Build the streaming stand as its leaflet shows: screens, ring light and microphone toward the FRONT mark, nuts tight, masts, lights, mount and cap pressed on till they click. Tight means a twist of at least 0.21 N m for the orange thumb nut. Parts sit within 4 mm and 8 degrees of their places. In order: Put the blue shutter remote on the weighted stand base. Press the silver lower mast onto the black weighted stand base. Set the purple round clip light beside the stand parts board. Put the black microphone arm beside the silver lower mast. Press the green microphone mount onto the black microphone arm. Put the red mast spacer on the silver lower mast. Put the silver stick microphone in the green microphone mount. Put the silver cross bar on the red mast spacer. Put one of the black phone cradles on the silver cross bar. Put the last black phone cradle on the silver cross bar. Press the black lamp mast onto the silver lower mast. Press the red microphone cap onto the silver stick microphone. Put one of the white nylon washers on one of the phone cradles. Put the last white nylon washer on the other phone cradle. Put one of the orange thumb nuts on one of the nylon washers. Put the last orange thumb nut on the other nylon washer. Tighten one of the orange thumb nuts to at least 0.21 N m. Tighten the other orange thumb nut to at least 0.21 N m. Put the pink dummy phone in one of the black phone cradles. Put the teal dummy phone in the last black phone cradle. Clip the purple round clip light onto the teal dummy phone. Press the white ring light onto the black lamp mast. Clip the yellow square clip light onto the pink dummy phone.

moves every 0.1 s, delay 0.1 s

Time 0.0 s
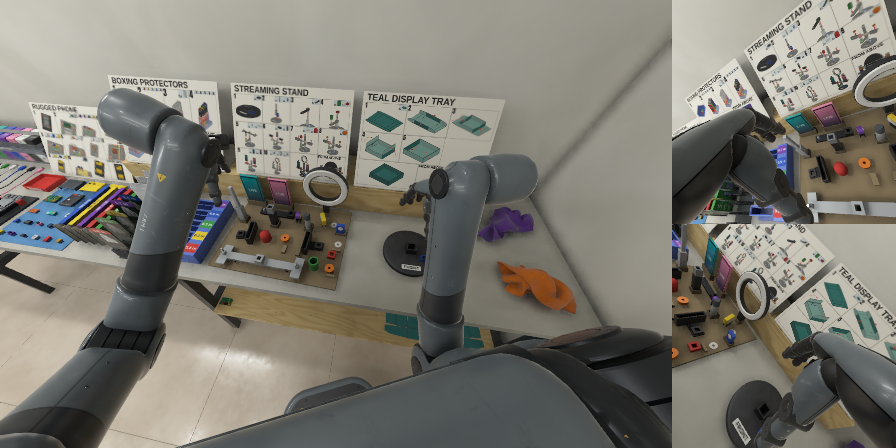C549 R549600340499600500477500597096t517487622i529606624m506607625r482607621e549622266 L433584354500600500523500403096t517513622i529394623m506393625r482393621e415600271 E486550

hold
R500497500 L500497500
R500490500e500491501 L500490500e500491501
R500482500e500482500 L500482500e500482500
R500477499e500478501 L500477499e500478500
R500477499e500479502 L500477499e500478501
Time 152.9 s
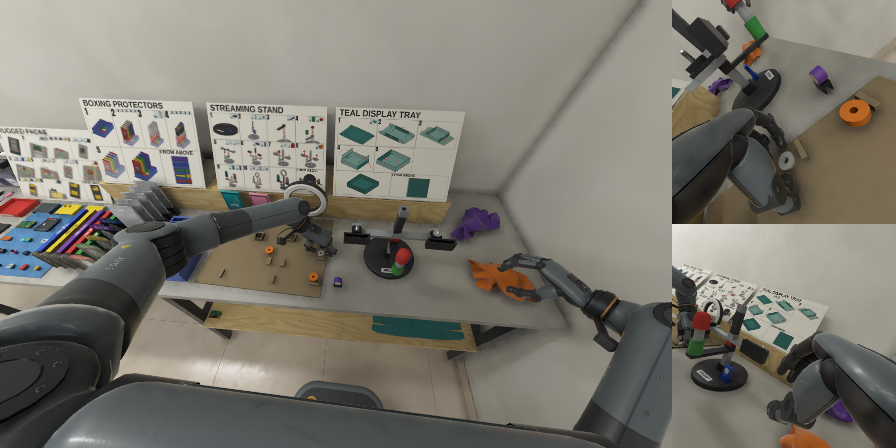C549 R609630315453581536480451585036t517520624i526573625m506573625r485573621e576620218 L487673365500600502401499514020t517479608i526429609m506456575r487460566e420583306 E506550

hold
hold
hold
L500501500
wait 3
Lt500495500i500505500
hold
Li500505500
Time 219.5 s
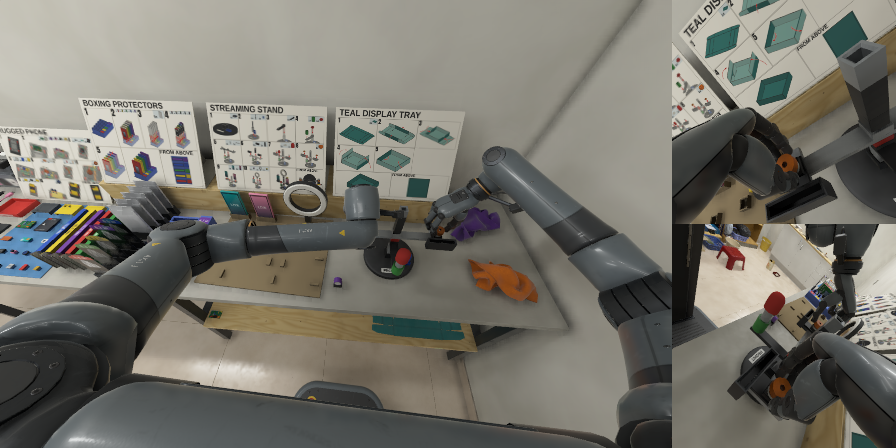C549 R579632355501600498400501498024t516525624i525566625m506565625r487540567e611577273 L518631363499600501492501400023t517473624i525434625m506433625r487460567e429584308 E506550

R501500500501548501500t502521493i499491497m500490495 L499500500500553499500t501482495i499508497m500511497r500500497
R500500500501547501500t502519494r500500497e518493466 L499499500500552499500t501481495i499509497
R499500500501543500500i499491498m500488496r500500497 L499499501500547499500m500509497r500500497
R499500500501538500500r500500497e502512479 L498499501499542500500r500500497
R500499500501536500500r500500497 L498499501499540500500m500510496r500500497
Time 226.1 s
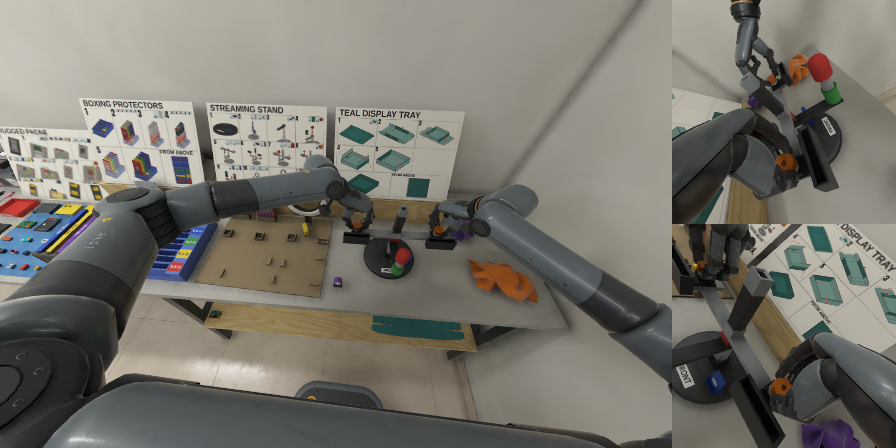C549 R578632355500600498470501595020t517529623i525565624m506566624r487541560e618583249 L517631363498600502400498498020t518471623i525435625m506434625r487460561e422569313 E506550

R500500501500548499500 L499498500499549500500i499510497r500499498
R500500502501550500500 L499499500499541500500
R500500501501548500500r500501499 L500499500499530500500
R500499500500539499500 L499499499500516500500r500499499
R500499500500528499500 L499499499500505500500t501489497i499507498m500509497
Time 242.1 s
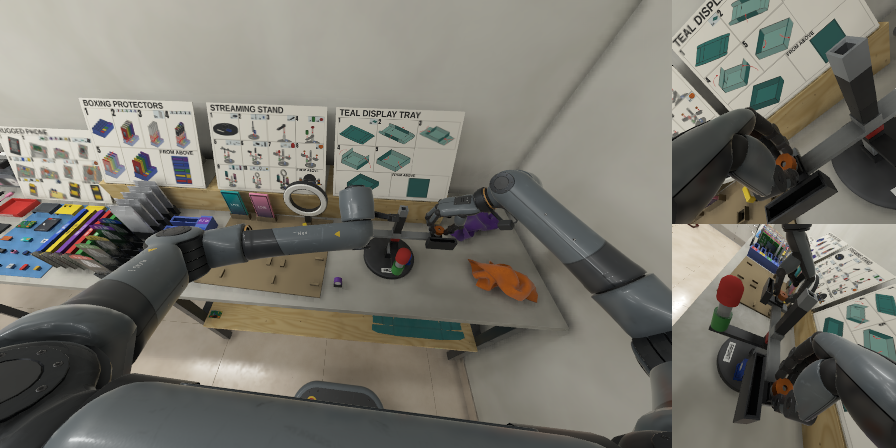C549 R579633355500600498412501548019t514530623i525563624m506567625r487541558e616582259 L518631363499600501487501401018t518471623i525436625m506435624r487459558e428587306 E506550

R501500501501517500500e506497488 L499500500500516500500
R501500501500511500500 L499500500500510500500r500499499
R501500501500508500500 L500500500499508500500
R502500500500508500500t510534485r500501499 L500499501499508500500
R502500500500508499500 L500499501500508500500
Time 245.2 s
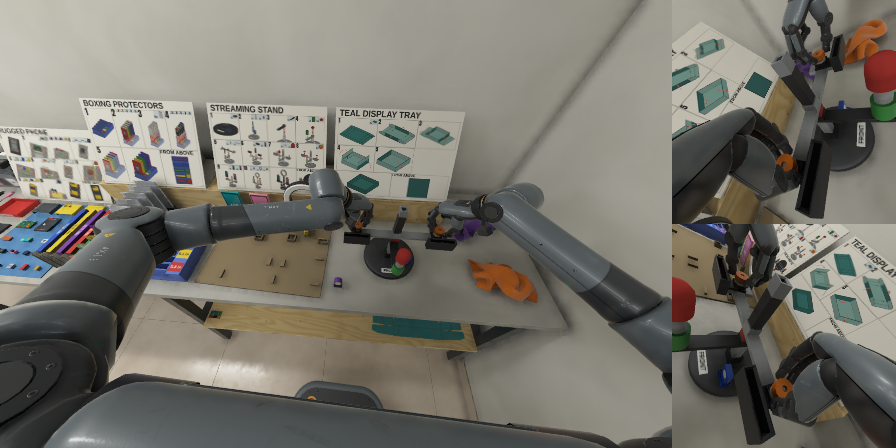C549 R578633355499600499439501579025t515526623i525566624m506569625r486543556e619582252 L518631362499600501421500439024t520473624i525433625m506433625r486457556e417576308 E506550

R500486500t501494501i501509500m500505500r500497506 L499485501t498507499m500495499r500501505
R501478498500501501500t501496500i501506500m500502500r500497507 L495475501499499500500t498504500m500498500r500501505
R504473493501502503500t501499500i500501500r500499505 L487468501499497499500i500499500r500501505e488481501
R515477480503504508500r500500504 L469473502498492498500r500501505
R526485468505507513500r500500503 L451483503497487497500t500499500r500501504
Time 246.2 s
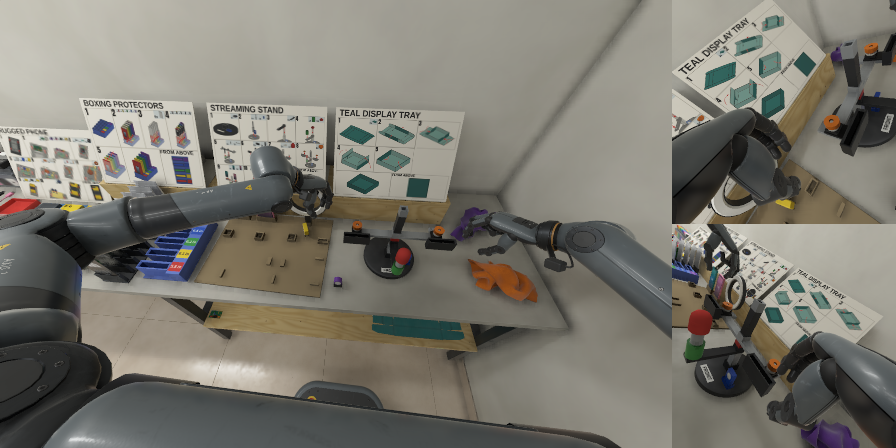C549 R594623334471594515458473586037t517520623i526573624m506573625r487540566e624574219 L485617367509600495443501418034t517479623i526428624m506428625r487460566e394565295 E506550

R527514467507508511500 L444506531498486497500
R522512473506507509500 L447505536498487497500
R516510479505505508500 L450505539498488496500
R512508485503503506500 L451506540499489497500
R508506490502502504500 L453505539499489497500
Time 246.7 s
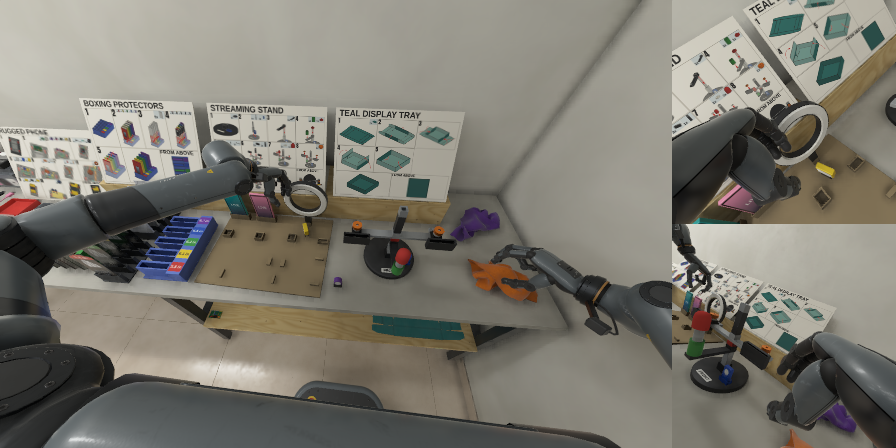C549 R606628318456583533477454586037t517520623i526573624m506573625r487540566e611587199 L455620384518598494466500406034t517479623i526428624m506428625r487459566e388561289 E506550

R504503495 L458505534500490497500
R501501498 L464507529500491498500
L471510522500493499500
L479512517500495499500
L488513510501497499500e506504506
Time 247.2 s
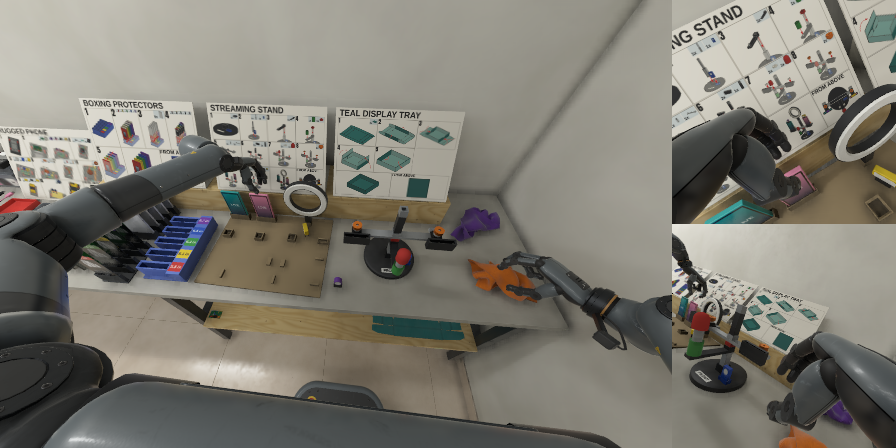C549 R608630315453581536480451585037t517520623i526573624m506573625r487540566e608589197 L434624402524597495482500402034t517479623i526428624m506428625r487459566e393564294 E506550

L496512504
L499507500
L500503499
hold
hold
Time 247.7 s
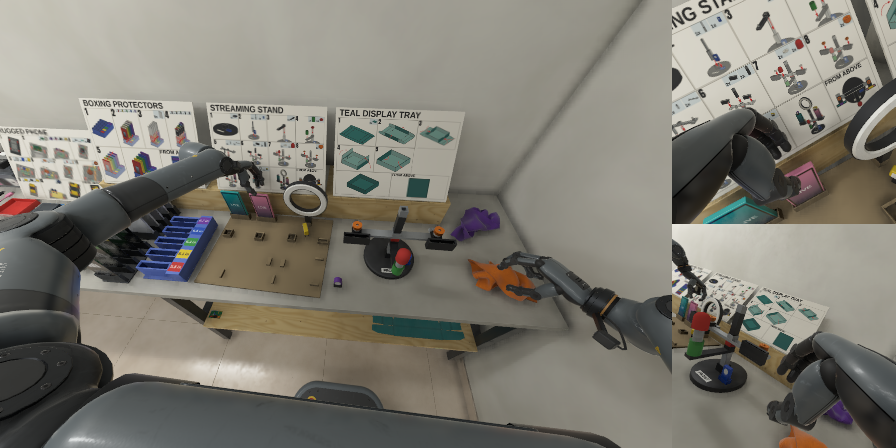C549 R608630315453581536480451585037t517520623i526573624m506573625r487540566e608589197 L431629405526597497485501401034t517479623i526428624m506428625r487459566e395566295 E506550

L499508498500499501500t500499500i500501500m500502500
L498516497500498501500t500496500i500504500m500505500
L499519497m500505500
L500518499500499500500t500496500i500504500m500505500
L500514500t500496500i500504500m500505500
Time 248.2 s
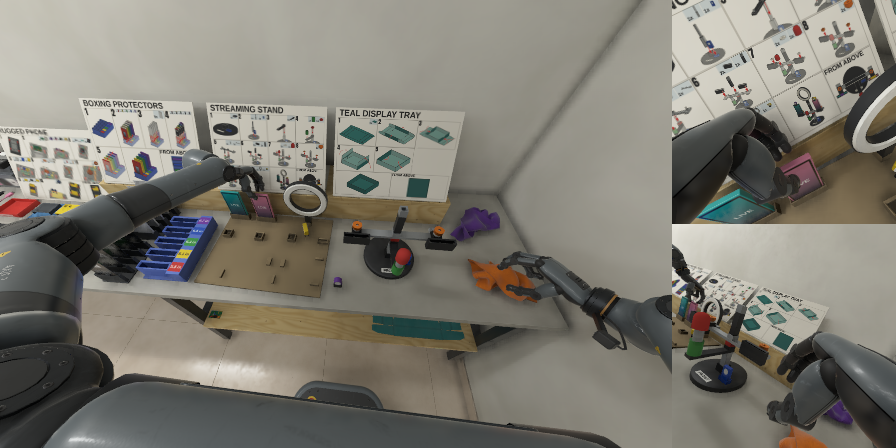C549 R608630315453581536480451585037t517520623i526573624m506573625r487540566e608589197 L430634404525597497487501401028t517476623i526431624m506432625r487459566e395568295 E506550

L500507500i500504500m500505500
L500502500t499497500i500504500m500505500
Lt499497500i500504500m500505500
Lt500496500i500504500m500505500
Lt500496500i500504500m500506500
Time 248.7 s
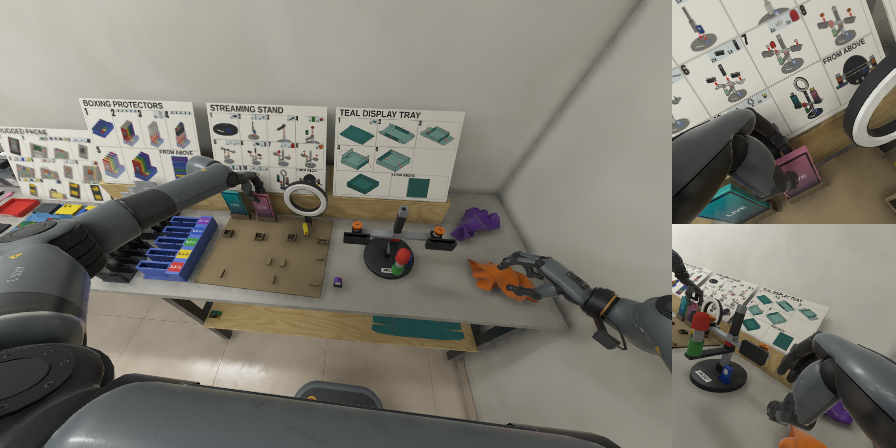C549 R608630315453581535480451585037t517520623i526573624m506573625r487540566e608589197 L430639404525597497487500401017t517472623i525437624m506439625r487459566e396570295 E506550

Lt500496500i500504500m500506500
Lt500496500i500505500m500506500
Lt500501500i500505500m500501499
Li500505500m500500499
Li500505500
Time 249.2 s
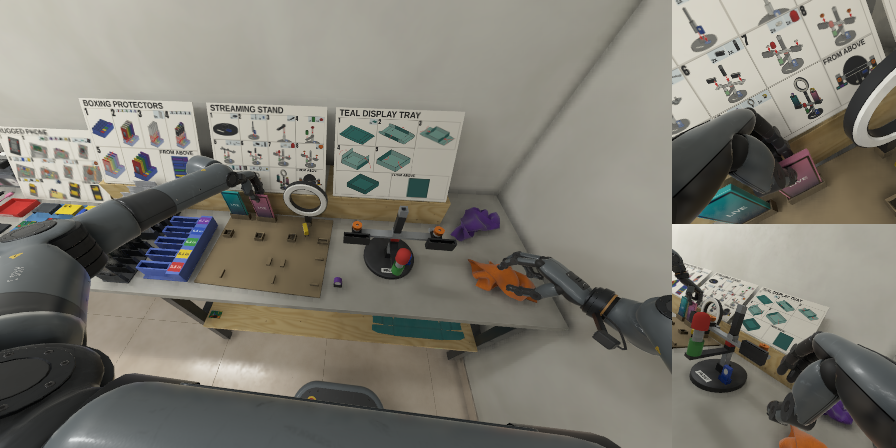C549 R608630315453581535480451585037t517520623i526573624m506573625r487540566e608589197 L430638404525597497487500401008t517468624i524443625m506445626r487459566e396570295 E506550

Lt501491498i500503499m500505498
Lt503476492i499509496m500512495r500500498
Lt505464484i499515492m500517491r500500497
L500496500t505462481i499517491m500519489
L500490500i499518491r500500497
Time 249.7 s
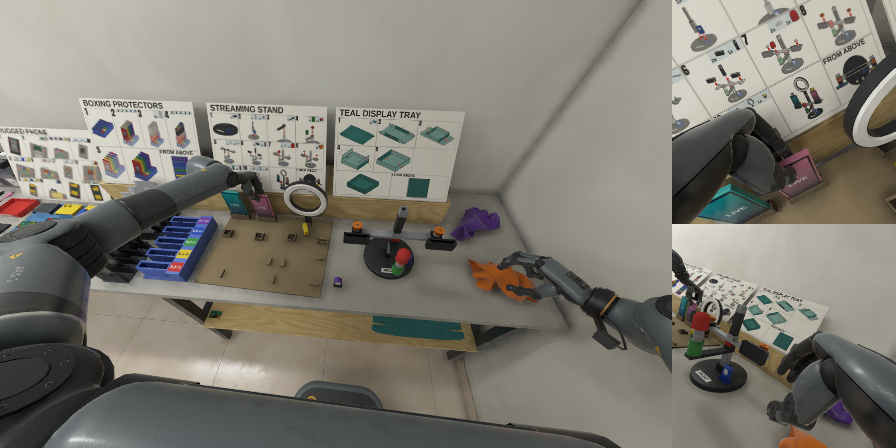C549 R608630315453581535480451585037t517520623i526573624m506573625r487540566e608589197 L430639404525597497487500401003t517466623i524447624m506447625r487459565e396570295 E506550

L502480499m500520488r500500497
L505471495
L514467487r500500497
L527469477
L537476468
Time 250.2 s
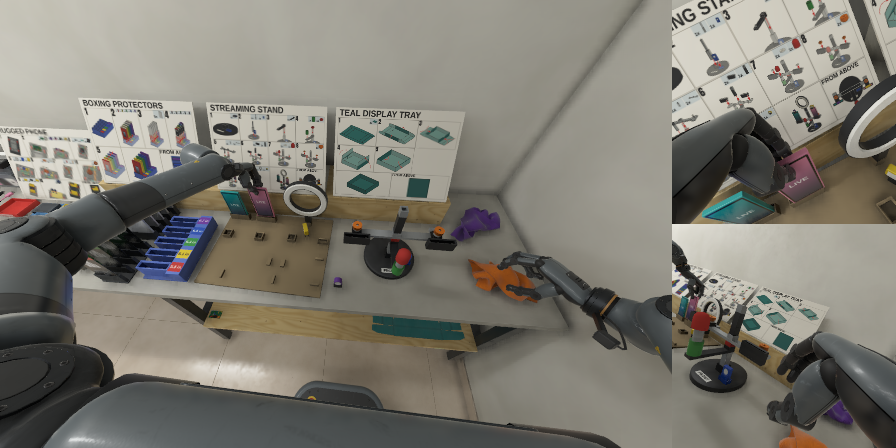C549 R608630315453581535480451585037t517520623i526573624m506573625r487540566e608589196 L433627401525597498487501401002t516465623i524446624m506447625r487459561e392565292 E506550

L542483463t506464482r500499498e487487486
L544487461e491493489
L545488461e494499491
L546489460r500499499e497501495
L545489460e499502498
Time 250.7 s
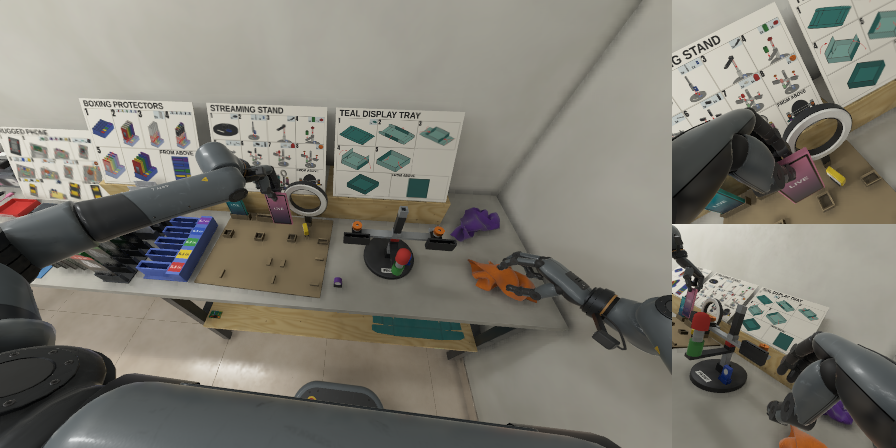C549 R608630315453581535480451585037t517520623i526573624m506573625r487540566e608589197 L456618381524597498488501401002t516465623i524446624m506447625r487458558e386561285 E506550

L545489461e502505502
L545489461500500500500e505509505
L545489461e509511509
L545489461e513513513
L546489463e518515518
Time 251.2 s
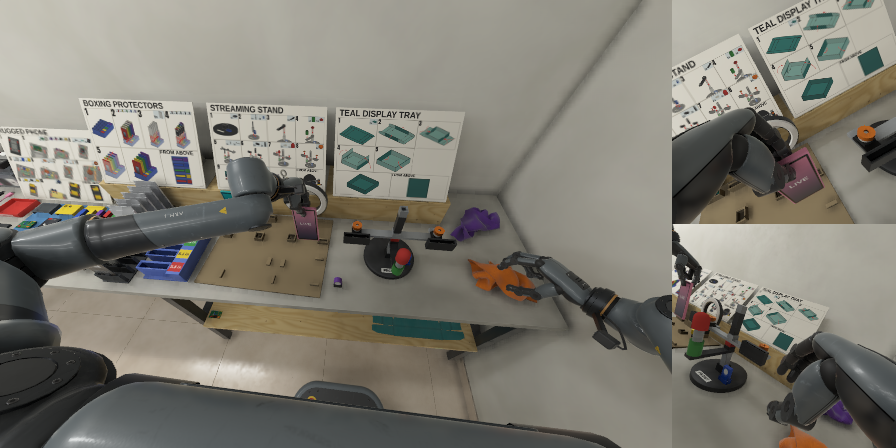C549 R608630315453581535480451585037t517520623i526573624m506573625r487540566e608589197 L481612359524597499488502401002t517465623i524446624m506447625r486458557e387565287 E506550

L548488466500499500500e525517524
L551487472e533517529
L555486479e544514534
L557486489e551509535
L558486498e556505532
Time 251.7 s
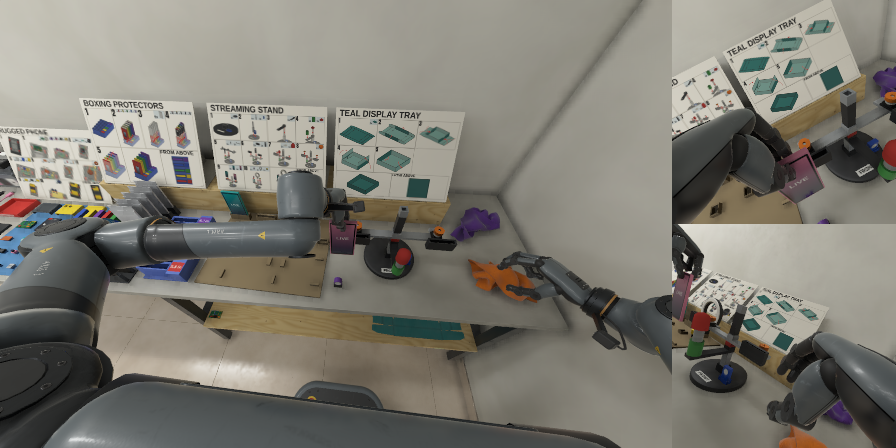C549 R608630315453581536480451585037t517520623i526573624m506573625r487540566e608589197 L508605342524597499489502401002t517465623i524446624m506447625r486458557e404573301 E506550

L559486502e558500528
L559486504e559495523
L558486505501500499500e558492517
L558485505e558488512
L557486505e557486507
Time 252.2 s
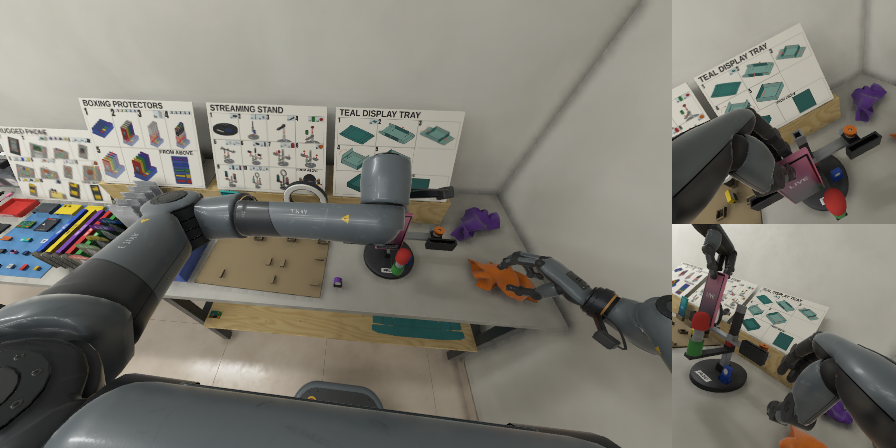C549 R608630315453581535480451585037t517520623i526573624m506573625r487540566e608589196 L541597342524597499489502401002t517465623i524446624m506447625r486458557e436572315 E506550

L555487505e554486502
L550488505501499499500e549486498
L543491504e542487495
L535496504
L527502504
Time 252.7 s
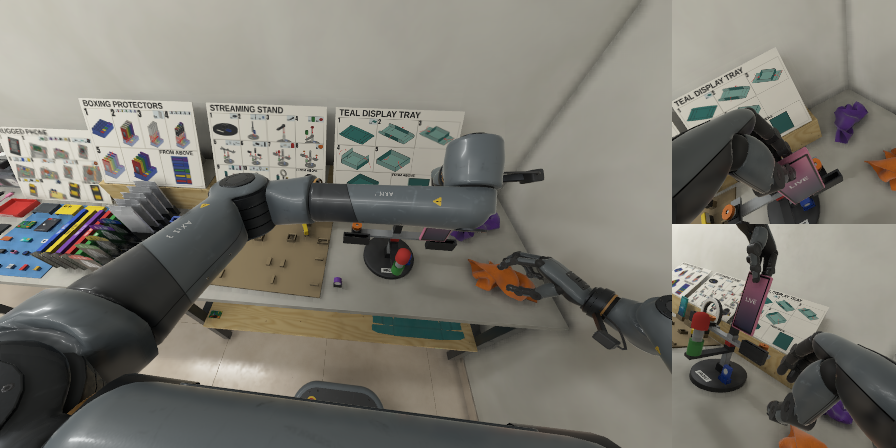C549 R608630315453581535480451585037t517520623i526573624m506573625r487540566e608589197 L570591344524597500490502401002t517465623i524446624m506447625r486458557e465564315 E506550

L518507503
L507509502
L500508502
Lm500521487
hold
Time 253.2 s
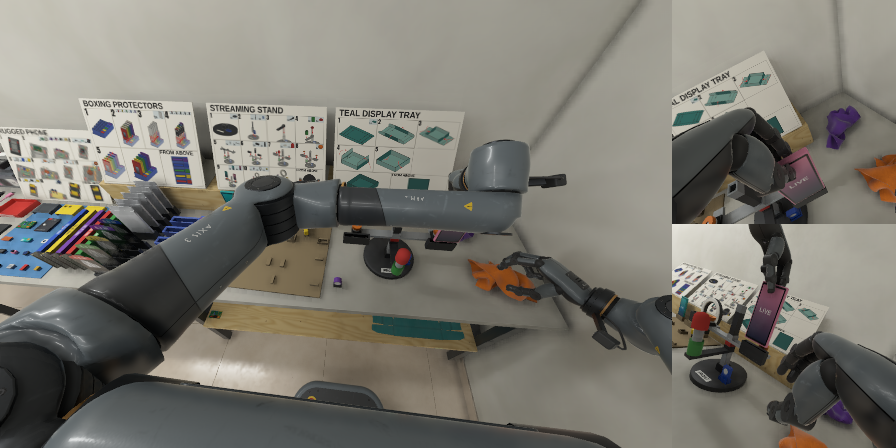C549 R608630315453581535480451585037t517520623i526573624m506573625r487540566e608589197 L579595345524597500490503401002t517465623i524446624m506447625r486458557e473564313 E506550

hold
hold
L500502501502502500500
L499504503503503501500
L499504502
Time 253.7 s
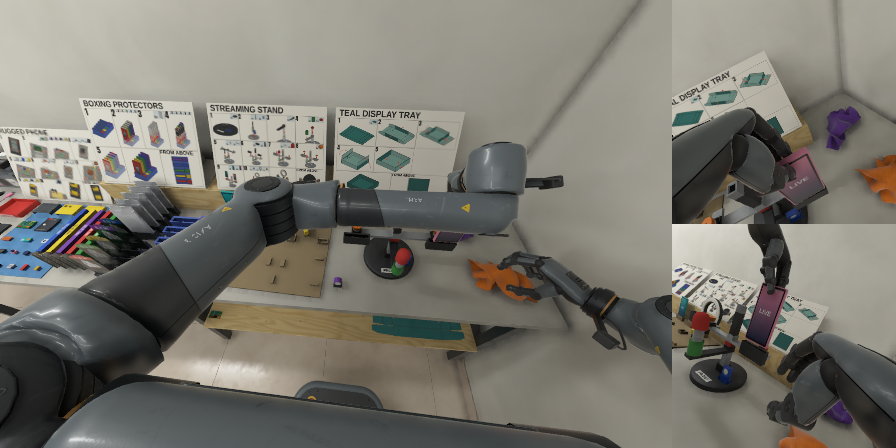C549 R608630315453581536480451585037t517520623i526573624m506573625r487540566e608589197 L579595345525597501489504401002t517465623i524446624m506447624r486458557e473565313 E506550

L499504501
L500504500
L500505500
L500508500
L499511500
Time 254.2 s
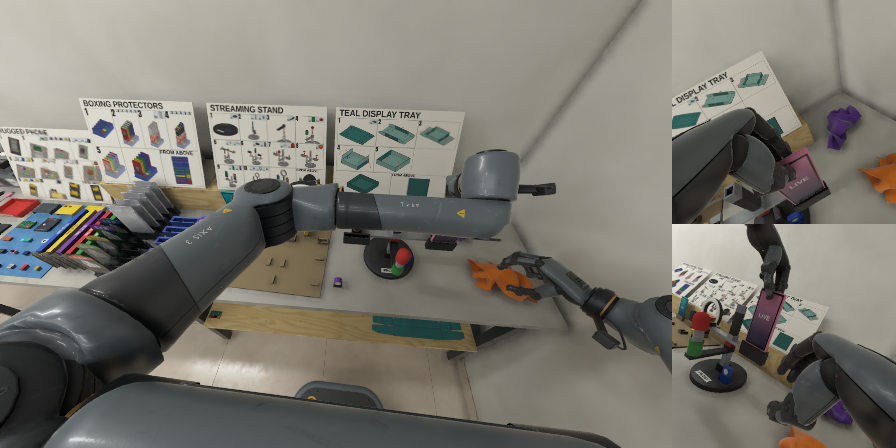C549 R608630315453581536480451585037t517520623i526573624m506573625r487540566e608589197 L578598346524597502488505401002t517465623i524446624m506447624r486458557e473566313 E506550

L499513500
L500513500
L500509499
L500505499
L499502500
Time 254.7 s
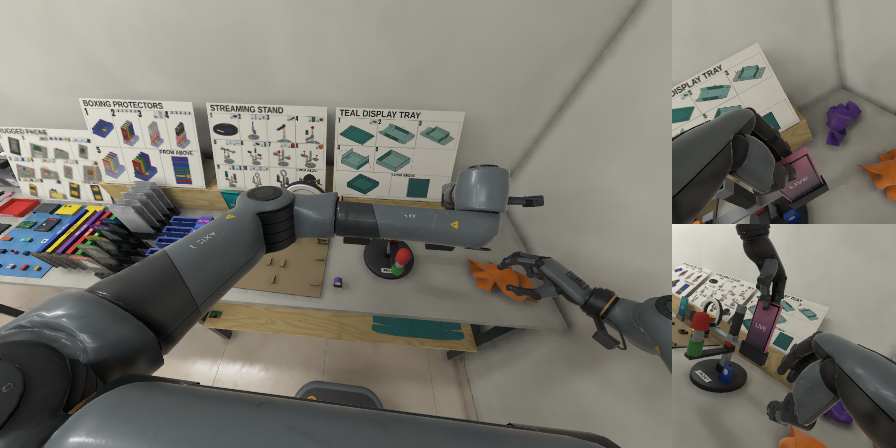C549 R608630315453581535480451585037t517520623i526573624m506573625r487540566e608589197 L579605346524597502488505401002t517465623i524446624m506447624r486458557e472569312 E506550

hold
hold
L500500500
Lt503473489i499514494m500516491
Lt501490497i500505498m500506497
Lt500501500i500499500m500499500
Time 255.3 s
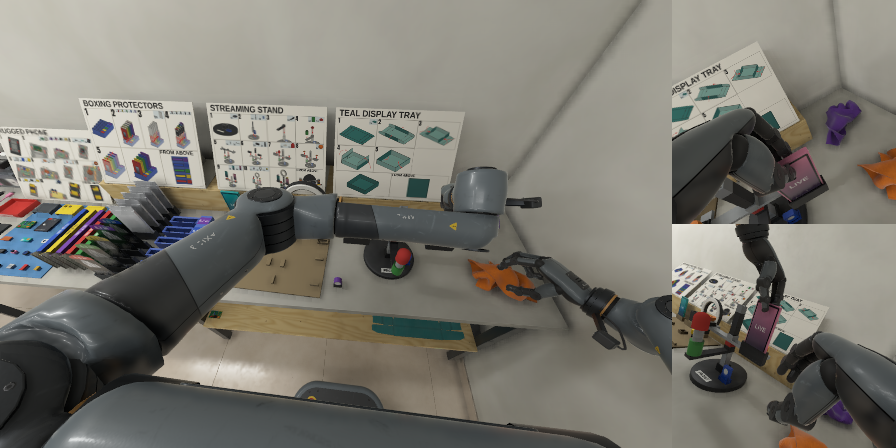C549 R608630315453581536480451585037t517520623i526573624m506573625r487540566e608589197 L578605346524597502488505401003t517466623i524446624m506447625r486458557e472569312 E506550

L499498500t500501500i500499500m500499500
Lt500501500i500498500m500498500
L500498500t500501500i500498500m500498500
L500497500t500504499i501493499m500493499r500501501e499497501
L500492499t500510500i501488500m500487499r500501505e499494502
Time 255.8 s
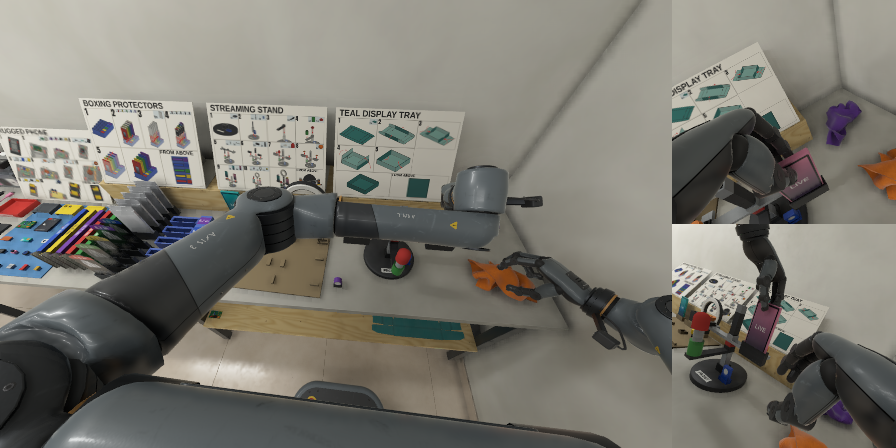C549 R608630315453581535480451585037t517520623i526573624m506573625r487540566e608589197 L579604346524597502488505401009t517469623i524443624m506444625r486458557e472569312 E506550

L499486500t500509500i501489500m500488500r500502506e499491503
L493479503t500504501r500501506
L484475506i500497500r500501505
L468483511500500502500t500499500
L454493515r500500502
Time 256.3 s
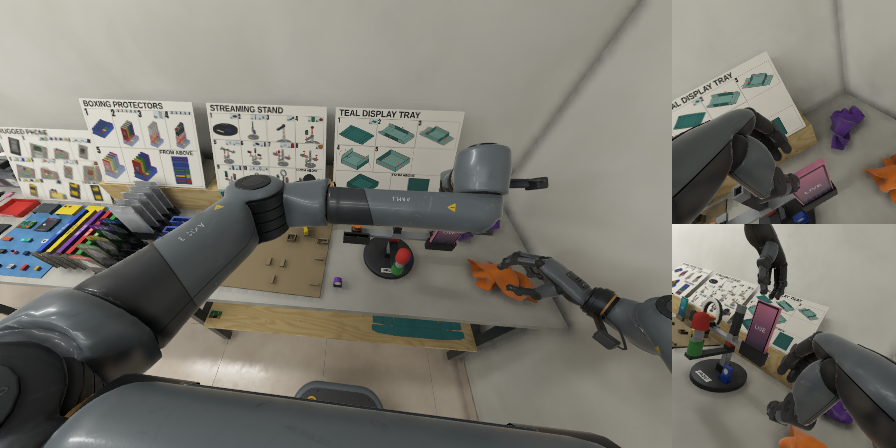C549 R608630315453581536480451585037t517520623i526573624m506573625r487540566e608589197 L573595348524597503487506401029t517476624i526431624m506431625r487460565e469565314 E506550

L446503518499501502500e452504508
L443508519499500503500
L443511519500500503500
L445511519500500503500
L445510519499500503500e453503493
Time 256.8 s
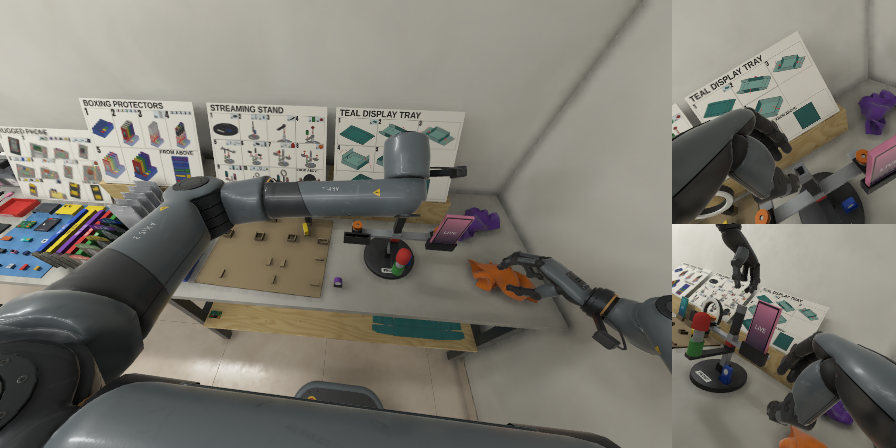C549 R608630315453581535480451585037t517520623i526573624m506573625r487540566e608589197 L544598358519598502487505401029t517476623i526431624m506431625r487460566e444568317 E506550

L444510518e454499491
L444511518500500502500
L445510519500500503500
L445510519499500503500
L445510519499500502500e464494483
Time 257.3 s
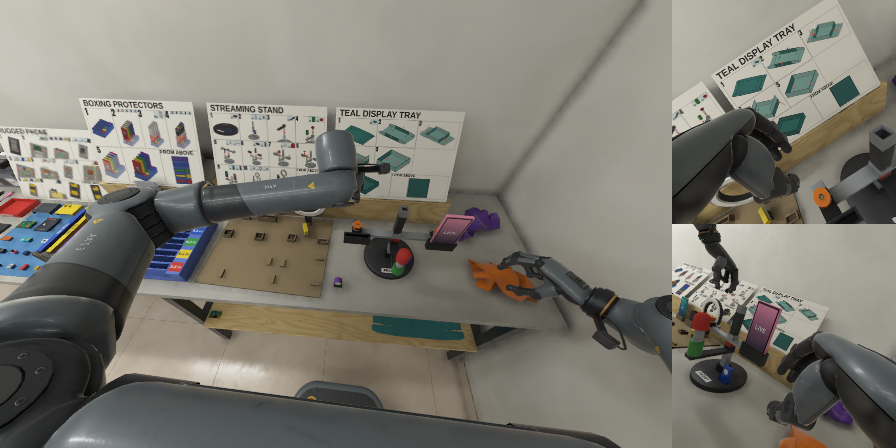C549 R608630315453581536480451585037t517520623i526573624m506573625r487540566e608589197 L513603369515599502487504401029t517476623i526431624m506431625r487460566e419569311 E506550

L445510519500500502500e466492482
L444510519500500503500e469492481
L444510519e472491481
L444510519500500502500
L444511519500500503500
